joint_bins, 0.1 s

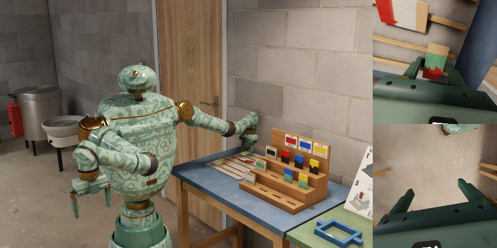R joints 79 -23 61 116 30 158 25, 407 -399 995, 0 0 -100, 0 100 0, 110. L joints 29 58 120 44 -4 -121 20, 26 765 803, 0 -14 -99, -100 0 0, 63. Torso joints 291. Base. Camera 1594 -861 1663, -77 57 -29, 60 80 -3

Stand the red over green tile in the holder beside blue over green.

128 128 128 128 128 128 128 255 128 128 128 127 128 128 128 81 128 128 128 128
